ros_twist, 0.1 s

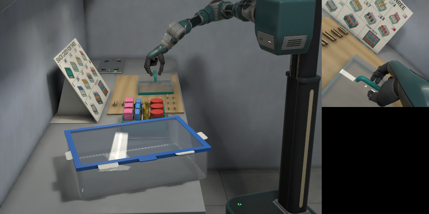R 479 -360 89, 0 0 -100, 97 -23 0, 23, tips 15 27 125, 24 65 126, 6 66 126, -10 40 66, -21 39 59. Base. Camera 1013 1654 644, -25 -91 -33, -96 27 -2

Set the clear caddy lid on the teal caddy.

twist: {linear: {x: -0.004, y: 0.000, z: -0.004}, angular: {x: 0.00, y: 0.00, z: 0.00}}
gripper: {position: 0.014}
thumb: {thumb_x: 0.000, thumb_y: 0.020, thumb_z: 0.001}
index: {index_x: 0.000, index_y: -0.028, index_z: 0.001}
middle: {middle_x: 0.000, middle_y: -0.018, middle_z: 0.000}
ring: {ring_x: 0.000, ring_y: 0.000, ring_z: 0.000}
little: {little_x: 0.000, little_y: 0.000, little_z: 0.000}
cmd_vel: {linear: {x: 0.000, y: 0.000}, angular: {z: 0.00}}
